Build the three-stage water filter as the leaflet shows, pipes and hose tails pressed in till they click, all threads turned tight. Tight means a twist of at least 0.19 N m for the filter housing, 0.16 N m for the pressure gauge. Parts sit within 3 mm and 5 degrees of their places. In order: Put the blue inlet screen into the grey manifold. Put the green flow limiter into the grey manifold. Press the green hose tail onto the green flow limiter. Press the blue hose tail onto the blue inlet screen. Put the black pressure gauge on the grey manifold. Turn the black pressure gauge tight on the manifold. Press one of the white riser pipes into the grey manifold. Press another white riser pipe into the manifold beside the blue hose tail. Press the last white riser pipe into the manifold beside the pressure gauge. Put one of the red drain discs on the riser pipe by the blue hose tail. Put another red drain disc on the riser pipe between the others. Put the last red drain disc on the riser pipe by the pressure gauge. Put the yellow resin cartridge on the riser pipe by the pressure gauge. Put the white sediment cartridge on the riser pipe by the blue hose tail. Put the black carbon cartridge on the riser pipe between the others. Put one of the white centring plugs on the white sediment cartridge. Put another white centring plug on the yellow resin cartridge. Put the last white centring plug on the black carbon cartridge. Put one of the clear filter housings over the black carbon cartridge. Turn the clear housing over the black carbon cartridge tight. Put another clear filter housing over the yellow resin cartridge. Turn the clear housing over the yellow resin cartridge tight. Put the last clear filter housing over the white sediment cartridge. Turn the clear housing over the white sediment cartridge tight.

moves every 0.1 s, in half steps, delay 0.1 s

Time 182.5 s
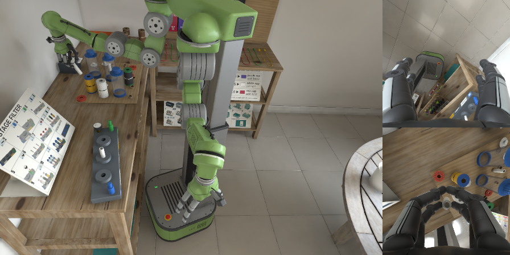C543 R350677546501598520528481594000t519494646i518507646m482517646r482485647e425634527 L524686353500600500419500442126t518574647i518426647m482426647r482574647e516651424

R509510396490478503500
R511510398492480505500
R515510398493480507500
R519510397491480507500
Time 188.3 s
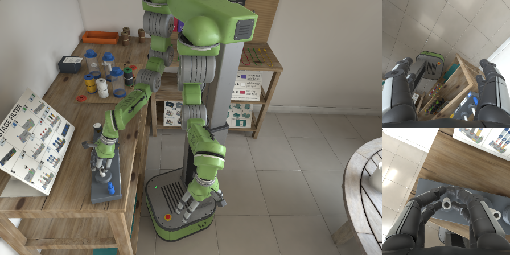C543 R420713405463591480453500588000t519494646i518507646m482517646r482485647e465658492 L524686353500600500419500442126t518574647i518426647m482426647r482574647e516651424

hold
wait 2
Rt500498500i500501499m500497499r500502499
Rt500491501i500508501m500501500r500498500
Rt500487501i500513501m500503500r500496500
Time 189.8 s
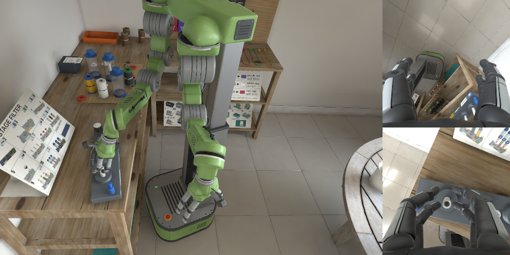C543 R420711405463591480453500588022t519481647i518519647m482519646r482481647e465657492 L524686353500600500419500442126t518574647i518426647m482426647r482574647e516651424

R502484504
R502494502
hold
Rt500502500i500497500m500498500r500502500
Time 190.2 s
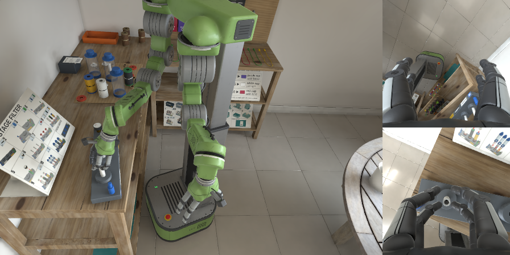C543 R420708406463591480453500588019t519482646i518517647m482517646r482483646e465656492 L524686353500600500419500442126t518574647i518426647m482426647r482574647e516651424

Rt500505500i500494500m500496500r500505500
hold
Rt500505500i500494500m500496500r500505500
Rt500505500i500494500m500496500r500505500
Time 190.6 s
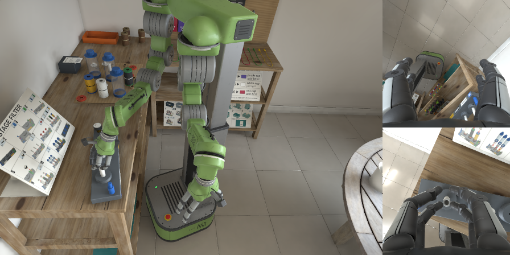C543 R420708406463591480453500588010t519487646i518512647m482514646r482487647e465656492 L524686353500600500419500442126t518574647i518426647m482426647r482574647e516651424

Rt500505500i500494500m500496500r500505500
Rt500505500i500494499m500496500r500505500
Rt500505500m500496500r500505500
Ri500497500m500496500r500504500
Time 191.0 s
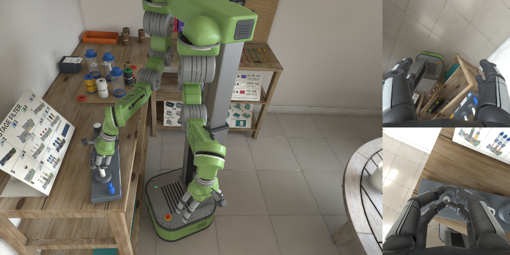C543 R420708406463591480453500588000t519492647i518507647m482510646r482492647e465656492 L524686353500600500419500442126t518574647i518426647m482426647r482574647e516651424

R500504502m500495500
R500510502t500504498i500493497m500495498r500505497
R500512502t500505498i500492496m500494497r500507497
R498518502
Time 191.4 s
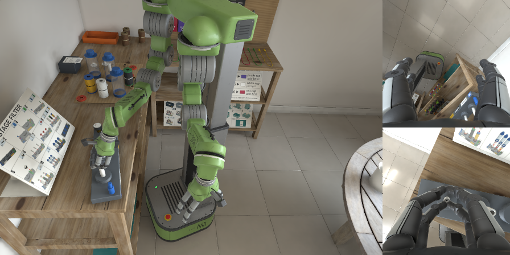C543 R420709405462591480453500588000t519494647i518507648m482507647r482494647e465656492 L524686353500600500419500442126t518574647i518426647m482426647r482574647e516651424

R498522502t500505498m500495498
R498526504
R499528506
R499526506i500493497
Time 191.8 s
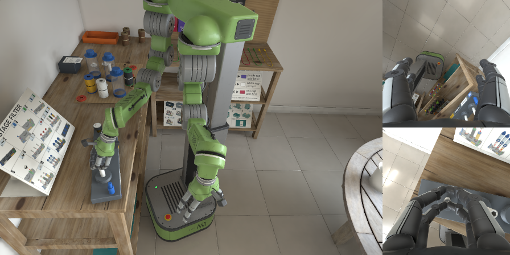C543 R420709405462590479453500588000t519494647i518506647m482508646r482496646e465657492 L525686353500600500419500442126t518574647i518426647m482426647r482574647e516651424

R499518506t500504498r500505499
R501510506i500494497m500495499
R501502506r500504499
R500496504
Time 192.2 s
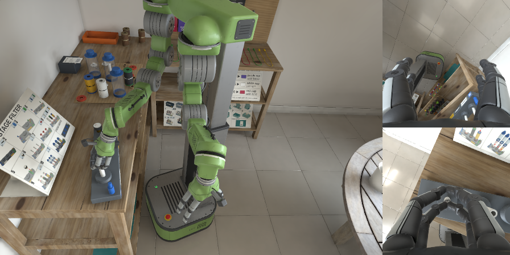C543 R420709405463591480453500588000t519494647i518506647m482508646r482496646e465656492 L525686353500600500419500442126t518574647i518426647m482426647r482574647e516651424

R500496504t500499498i500499498m500499499r500499499
Rt500490500i500509500m500507500r500490500
Rt500485500i500515500m500512500r500484500
Rm500512501
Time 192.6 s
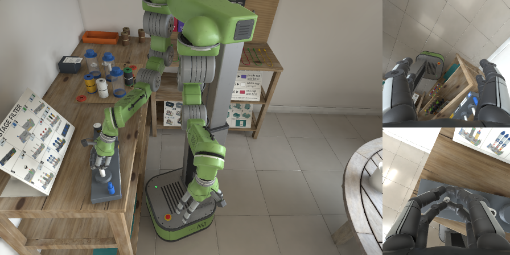C543 R420709405463591480453500588000t519491646i518507646m482509646r482493646e465656492 L524686353500600500419500442126t518574647i518426647m482426647r482574647e516651424

hold
Ri500503500
Rm500501500r500499500
R500500502t500501500
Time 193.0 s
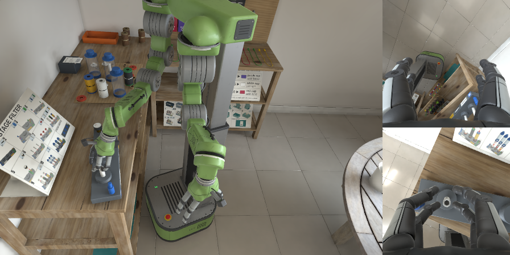C543 R420709405463591480453500588026t519479647i518521647m482521647r482479646e465656492 L524686353500600500419500442126t518574647i518426647m482426647r482574647e516651424

R500508504i500499500r500501500
R502516504
R502522504
R500524502t500502500i500498500m500498500r500502500
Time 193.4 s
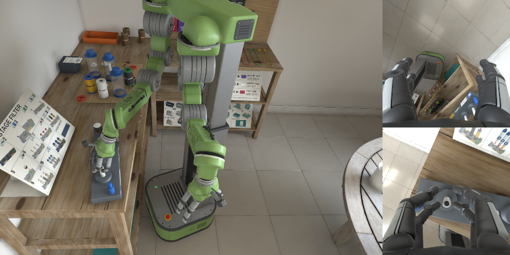C543 R420711405463591480453500588025t519480646i518520647m482520647r482480646e465657492 L524686353500600500419500442126t518574647i518426647m482426647r482574647e516651424

R500520502t500504499i500494498m500494498r500505498
R500512502t500501500i500499500m500498500r500501500
R502508504
Rm500501501
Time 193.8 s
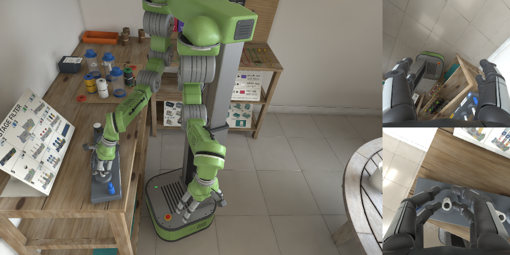C543 R420715405463591480453500588019t519482646i518517646m482518646r482483646e465658492 L524686353500600500419500442126t518574647i518426647m482426647r482574647e516651424

hold
R500498502t500502500i500498500m500497500r500502500
Rt500505500i500495500m500495500r500504500
Rm500494500r500504500
Rt500505500i500495500m500500499r500504500
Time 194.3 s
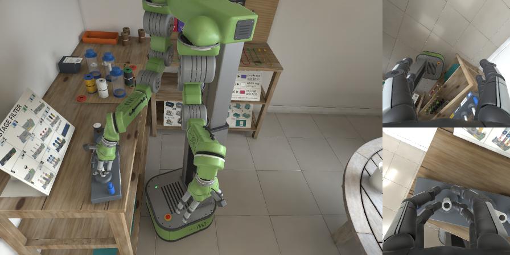C543 R420716405463591480453500588015t519485646i518516647m482517647r482484646e465658492 L524686353500600500419500442126t518574647i518426647m482426647r482574647e516651424

Rt500505500i500495500m500500499r500499500
Rt500505500i500495500
Rt500505500i500495500r500499500
Rt500505500i500495500
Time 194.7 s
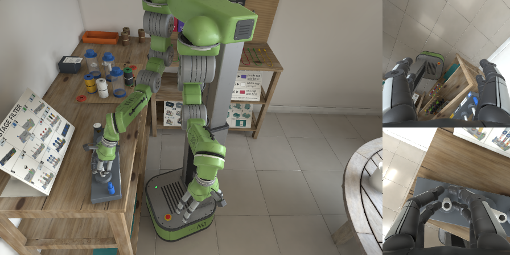C543 R420716405463591480453500588003t519491646i518510647m482518647r482483647e465658492 L524686353500600500419500442126t518574647i518426647m482426647r482574647e516651424

Rt500505500i500495500
Rt500502499i500496498m500494498r500506498
Rt500506496i500489494m500487495r500513495
Rt500501498i500496497m500495498r500505498
hold
R502492502
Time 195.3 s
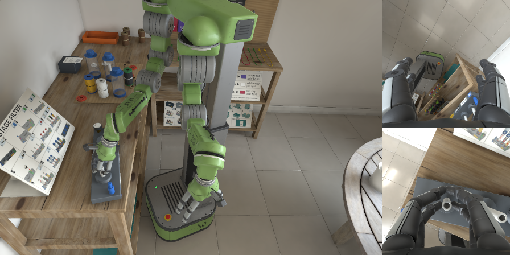C543 R420716405463591480453500588000t519493646i518506646m482517646r482485646e465658492 L524686353500600500419500442126t518574647i518426647m482426647r482574647e516651424

R502488502r500504499
R500486502
R500488502
hold
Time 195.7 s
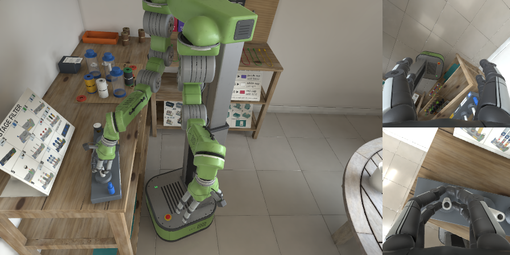C543 R420714405463591480453500588000t519493646i518506646m482517646r482485646e465658492 L524686353500600500419500442126t518574647i518426647m482426647r482574647e516651424

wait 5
Rt500501500i500498499
Rt500496500i500503500m500498499r500501499
Rt500490501i500510501m500501500r500497500
Rt500488501i500513501m500503500r500495500
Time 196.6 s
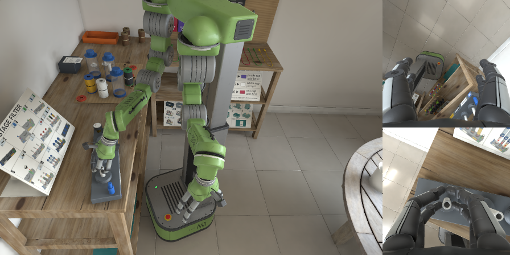C543 R420714405463591480453500588004t519489646i518509646m482518646r482484646e465658492 L524686353500600500419500442126t518574647i518426647m482426647r482574647e516651424

R502496504
R502498504
hold
hold
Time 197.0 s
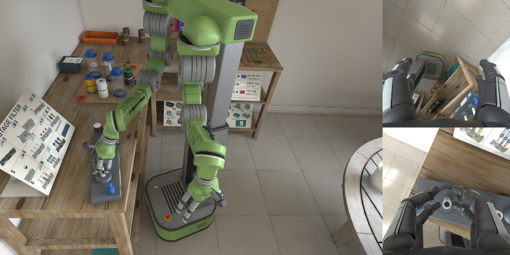C543 R420713405463591480453500588023t519480647i518519647m482520646r482480646e465658492 L524686353500600500419500442126t518574647i518426647m482426647r482574647e516651424

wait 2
R500486502
R499472506t500497500i500503500m500502500r500498500
R490466519502500498500m500503500r500497500
R478466537505502493500e491496509 Le500498500
